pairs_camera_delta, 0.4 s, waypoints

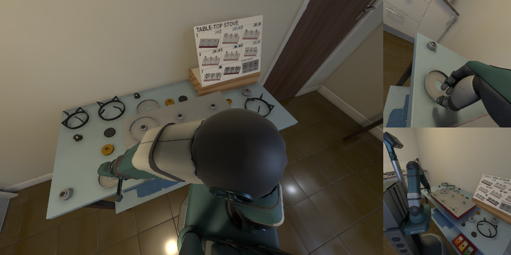R -319 205 583, -8 52 85, -96 -26 7, 14, tips 15 32 125, 21 62 125, 4 61 125. Base. Camera 658, 0 -54 -84

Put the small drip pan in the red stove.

position x=+0 y=+25 z=+33 rotation rx=+0.0 ry=-0.3 rz=-0.1 grip=+1 thumb thumb_x=+0 thumb_y=+0 thumb_z=+0 middle middle_x=+0 middle_y=+0 middle_z=+0 | base forward=+0 left=+0 turn_left=+0.0
